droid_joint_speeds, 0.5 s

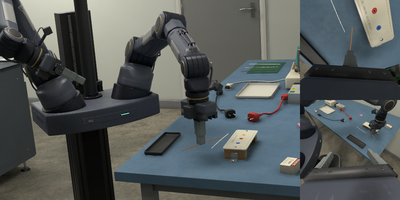R joints 14 15 -4 101 35 75 58, 429 -189 1099, 6 80 -59, 100 -3 6, 110. L joints -11 72 -4 39 -18 73 115, 665 102 898, 0 1 -100, 99 17 0, 0. Torso joints 542. Camera 1897 -607 1373, -89 40 -23, 43 90 -9

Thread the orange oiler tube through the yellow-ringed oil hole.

[0.00, 0.00, 0.00, 0.00, 0.00, 0.00, 0.00, 0.00, -0.25, 0.01, -0.26, 0.03, -0.31, 0.11, 0.00, 1.00, 0.000]
